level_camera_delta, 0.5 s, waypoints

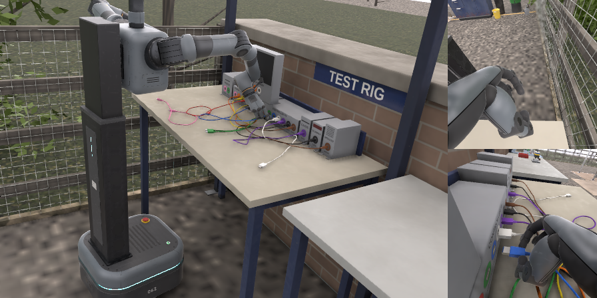R 250 690 1926, 46 88 11, 19 2 -98, 3, tips 16 31 108, 25 57 110, 6 45 63, -14 43 56. L -432 579 2243, -25 88 40, 64 -16 75, 18, tips 17 -22 108, 26 -70 109, 6 -44 75, -13 -40 67. Base. Camera 1568, 3 41 91, 100 -7 0

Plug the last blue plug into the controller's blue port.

R513503505500500500497t503511495i499488493m500500500r500500500 L500500500500500501501t500500500i501500500m500500500r500500500 B500500499
